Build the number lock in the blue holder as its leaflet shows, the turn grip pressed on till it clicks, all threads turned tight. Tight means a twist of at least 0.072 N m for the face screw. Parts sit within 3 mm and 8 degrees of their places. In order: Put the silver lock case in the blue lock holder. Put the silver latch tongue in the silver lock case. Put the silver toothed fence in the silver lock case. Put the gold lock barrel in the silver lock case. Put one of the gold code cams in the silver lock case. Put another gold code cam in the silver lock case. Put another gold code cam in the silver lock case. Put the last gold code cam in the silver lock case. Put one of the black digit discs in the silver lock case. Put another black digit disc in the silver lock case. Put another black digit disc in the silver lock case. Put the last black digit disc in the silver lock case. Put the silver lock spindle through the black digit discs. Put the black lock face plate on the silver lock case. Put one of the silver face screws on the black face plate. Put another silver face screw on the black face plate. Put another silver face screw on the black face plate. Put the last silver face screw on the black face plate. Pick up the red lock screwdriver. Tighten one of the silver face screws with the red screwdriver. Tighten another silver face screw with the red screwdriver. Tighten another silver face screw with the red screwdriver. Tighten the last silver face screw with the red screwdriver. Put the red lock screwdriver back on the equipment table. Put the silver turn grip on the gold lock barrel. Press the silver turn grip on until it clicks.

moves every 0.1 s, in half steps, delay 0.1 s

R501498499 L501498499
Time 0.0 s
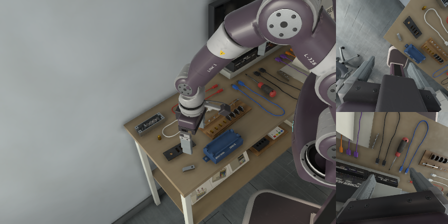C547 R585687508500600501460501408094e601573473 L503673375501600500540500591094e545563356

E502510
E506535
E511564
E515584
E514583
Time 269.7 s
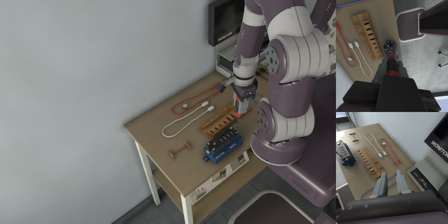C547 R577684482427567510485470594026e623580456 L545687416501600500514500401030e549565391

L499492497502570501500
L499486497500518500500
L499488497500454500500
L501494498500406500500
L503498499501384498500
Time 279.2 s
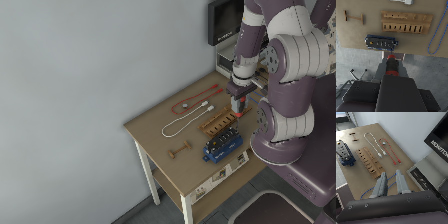C547 R577684482427567510485470594026e623580456 L545688417500600500590500544030e549565392

L499502497499620502500
L499502497499618502500
L499502497499620502500
L499502496499620502500
L499502496502620501500
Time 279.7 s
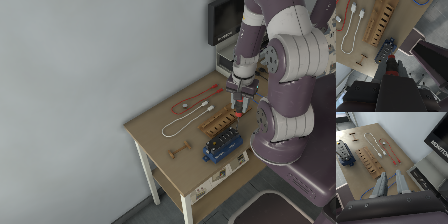C547 R577684482427567510485470594026e623580456 L545688417500600500579500439030e549565392

L499502497500620500500
L499502497499620502500
L499502497501620503500
L499500497502612501500
L499494497500570500500
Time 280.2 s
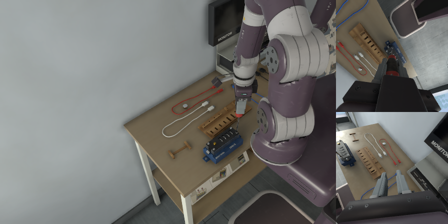C547 R577684482427567510485470594026e623580456 L545688416500600500481500402030e549565392

L499488497500516500500
L501488498500454500500
L501494498500406500500
L501496498500384500500
L501498498500382500500
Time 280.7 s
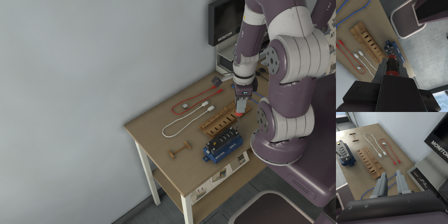C547 R577684482427567510485470594026e623580456 L545686416500600500507500400030e549564390

L500498500500382500500
L500498500501380498500
L501498498501380498500
L501500498501380498500
L501500498500380500500
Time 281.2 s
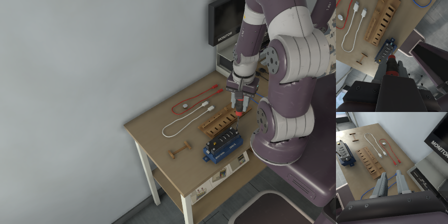C547 R577684482427567510485470594026e623580456 L545686417500600500592500462030e549564390

L501498498500380500500
L499498497501380498500
L499498497501380498500
L499498497501380498500
L501498498501380498500
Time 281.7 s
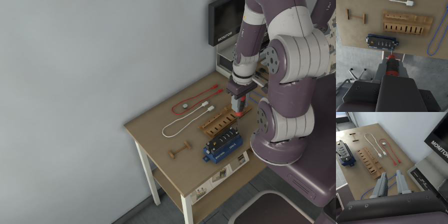C547 R577684482427567510485470594026e623580456 L545686417500600500576500566030e549564390

L501498498500380500500
L499498497500380500500
L499498497501380498500
L499498496501380498500
L499498496500380500500
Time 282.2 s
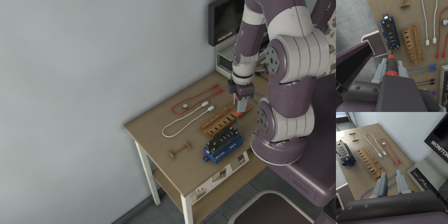C547 R577684482427567510485470594026e623580456 L544686417501600500474500597030e549564390

L501500498500380500500
L501502498500382500500
L501502496500388500500
L501506496502428501500
L501510498502474501500
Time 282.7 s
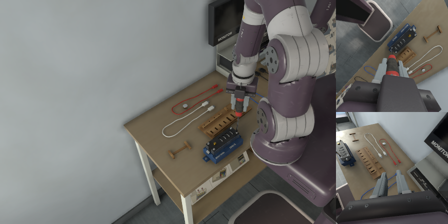C547 R577684482427567510485470594026e623580456 L545687416500600500404500526030e549564391

hold
hold
hold
L499502497500550500500
L499502497500600500500
L499502497499620502500
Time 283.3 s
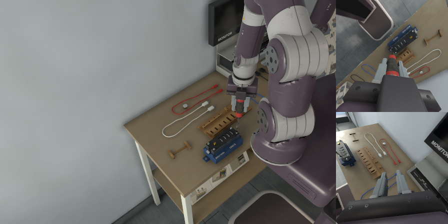C547 R577684482427567510485470594026e623580456 L545688416500600500406500534030e549565392

L499502497499622502500
L499502497499622502500
L499502497500620500500
L499502497500622500500
L499502497499622502500
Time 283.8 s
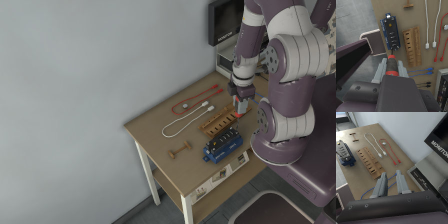C547 R577684482427567510485470594026e623580456 L545688417500600500488500599030e549565392

L501502498499622502500
L501502498499622502500
L499502496501622503500
L499502496501622503500
L499502497499622502500
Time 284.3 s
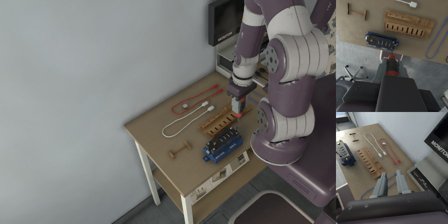C547 R577684482427567510485470594026e623580456 L545688417500600500583499555030e549565392

L499502497499622502500
L499502497499622502500
L499502497501622503500
L499502497501624503500
L499502497501624503500
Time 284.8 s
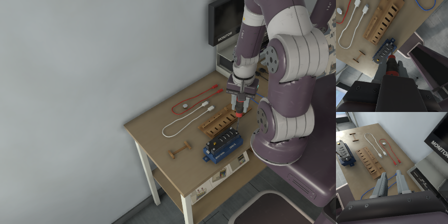C547 R577684482427567510485470594026e623580456 L545688417501600500586499450030e549565392

L499502497499622502500
L499502497500622500500
L499502497502622501500
L499502496502614501500
L499494497502574501500
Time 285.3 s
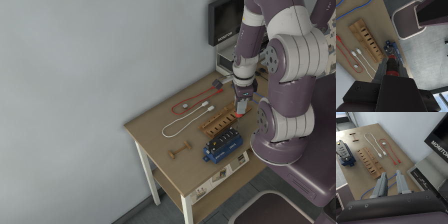C547 R577684482427567510485470594026e623580456 L545688417501600500493500400030e549565392

L499488497500520500500
L499488497500456500500
L501494498500408500500
L501498498500386500500
L501498498500382500500
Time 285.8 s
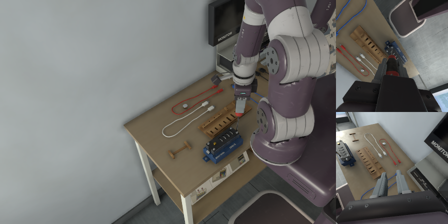C547 R577684482427567510485470594026e623580456 L545686416500600500496500400030e549564390

L501498498501378498500
L501498498501380498500
L501500498501380498500
L501500498500380500500
L499498497499380497500
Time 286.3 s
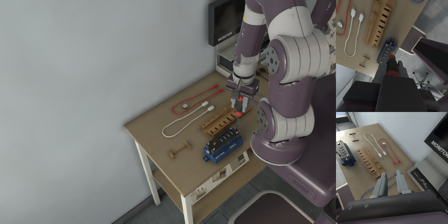C547 R577684482427567510485470594026e623580456 L545686417500600501587500451030e549564390

L498498499501380498500
L498498499501380498500
L501498498500380500500
L501498496500380500500
L501498496501380498500
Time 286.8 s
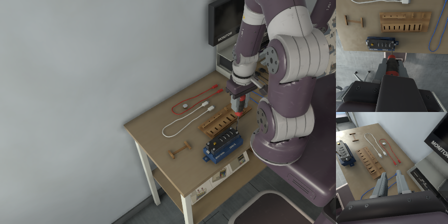C547 R577684482427567510485470594026e623580456 L544686417500600500582500557030e549564391

L499498497501380498500
L499498497501380498500
L499500497500380500500
L501498496500380500500
L501498496500382500500
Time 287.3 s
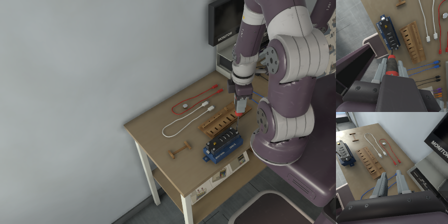C547 R577684482427567510485470594026e623580456 L544686417500600500485500599030e549564391

L501498496502380501500
L501500498500380500500
L501502498501388498500
L499508497501430498500
L499510497502474501500
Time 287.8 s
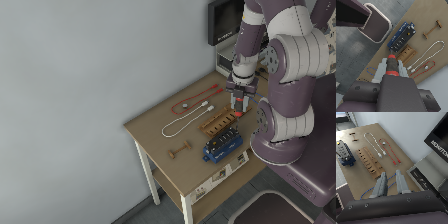C547 R577684482427567510485470594026e623580456 L545687416501600500406501533030e549564391

L501506498
hold
hold
hold
L499502497500550500500
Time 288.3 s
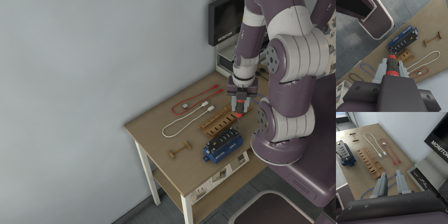C547 R577684482427567510485470594026e623580456 L545688416500600500402500522030e549565392

L499502497499600502500
L499502497499620502500
L499502497499622502500
L499502497500622500500
L499502497500622500500
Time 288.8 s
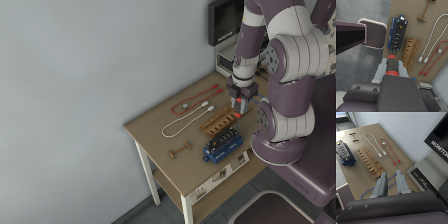C547 R577684482427567510485470594026e623580456 L545688417500600500446500584030e549565392

L499502497499622502500
L499502497499622502500
L499502497499622502500
L499502497499622502500
L501502498499622502500
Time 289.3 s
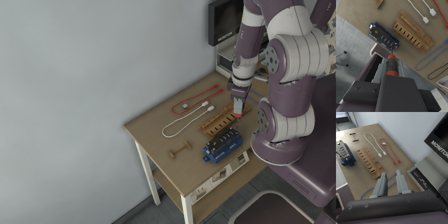C547 R577684482427567510485470594026e623580456 L545688417501600500552499586030e549565392

L501504496501624503500
L499504496501622503500
L499504496499622502500
L499504497499622502500
L499504497499622502500
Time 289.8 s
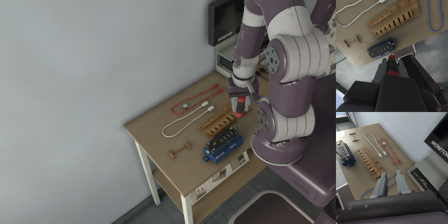C547 R577684482427567510485470594026e623580456 L545688417501600500600499492030e549565392

L499504496501622503500
L499504496501618503500
L499504496501590503500
L499504497500560500500
L499504497500546500500
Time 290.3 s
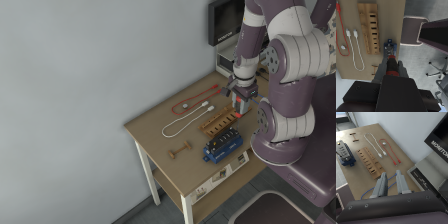C547 R577684482427567510485470594026e623580456 L545688416500600500545500411030e549565392

L499504497500542500500
L499504497502542501500
L499504496502546501500
L499504497501574503500
L499502497499596502500
